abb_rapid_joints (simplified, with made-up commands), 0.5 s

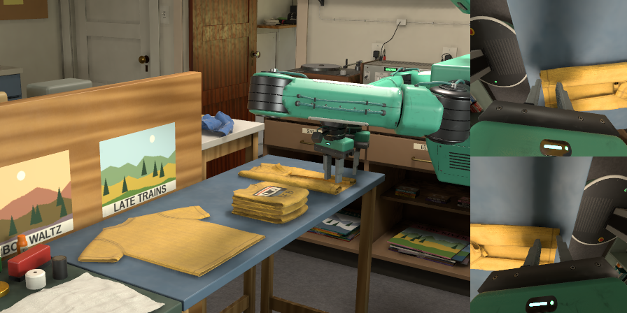R joints 83 32 -91 122 -98 84 164, 444 -61 45, 0 8 -100, -96 -27 -2, 32. L joints 96 30 -105 122 87 -73 -13, 438 52 50, 1 -8 -100, 96 -27 3, 31. Torso joints 493. Base. Camera -327 1707 579, 54 -80 -25, -83 -56 1
T_ROB_R: MoveAbsJ [82.6,32.4,-90.9,121.6,-98.1,84.5,163.5], v10, fine, tool0;
T_ROB_R: g_MoveTo 32.4;
T_ROB_L: MoveAbsJ [96.2,29.6,-104.7,122.3,87.4,-72.6,-13.1], v10, fine, tool0;
T_ROB_L: g_MoveTo 30.5;
Set_torso [492.6];
Set_base [0.0,0.0,0.0];

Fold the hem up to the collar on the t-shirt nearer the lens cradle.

T_ROB_R: MoveAbsJ [81.7,32.4,-91.5,121.2,-99.2,83.9,163.2], v20, fine, tool0;
T_ROB_L: MoveAbsJ [95.1,30.0,-105.3,121.7,86.0,-71.7,-13.7], v20, fine, tool0;
T_ROB_L: g_MoveTo 33.5;
